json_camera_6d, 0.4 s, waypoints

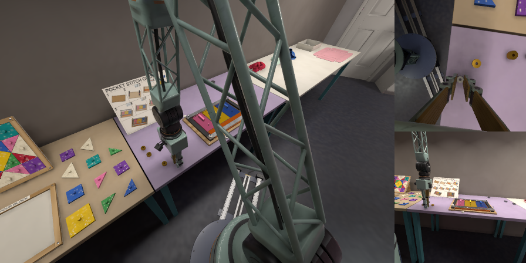R -106 161 770, 0 67 74, -61 -58 53, 20. Base. Head -13 48. Camera 705, 0 -67 -74
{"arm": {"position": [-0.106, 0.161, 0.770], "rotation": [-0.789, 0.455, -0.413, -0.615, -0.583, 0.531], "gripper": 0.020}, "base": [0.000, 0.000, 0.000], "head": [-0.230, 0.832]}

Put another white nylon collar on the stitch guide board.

{"arm": {"position": [-0.104, 0.150, 0.759], "rotation": [-0.789, 0.455, -0.413, -0.615, -0.584, 0.530], "gripper": 0.000}, "base": [0.000, 0.000, 0.000], "head": [-0.230, 0.832]}
